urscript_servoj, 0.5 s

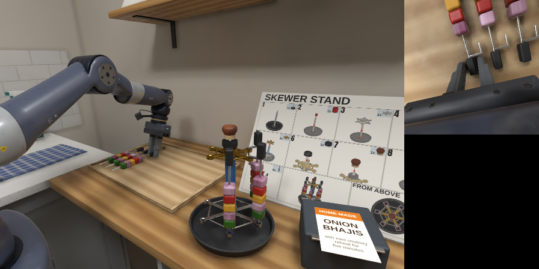R joints -18 75 28 6 95 18, 617 205 938, -34 0 -94, 0 100 -1, 25. Torso joints 579. Base. Camera 103 -505 1272, 72 63 -30, 64 -76 -5
servoj([-0.3144, 1.3120, 0.4942, 0.1018, 1.6664, 0.3116])
rq_move(198)
set_torso([0.579])
set_base([0.000, 0.000, 0.0000])

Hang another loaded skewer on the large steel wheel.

servoj([-0.3144, 1.3127, 0.4924, 0.1012, 1.6687, 0.3120])
rq_move(240)
set_base([0.000, 0.000, 0.0003])
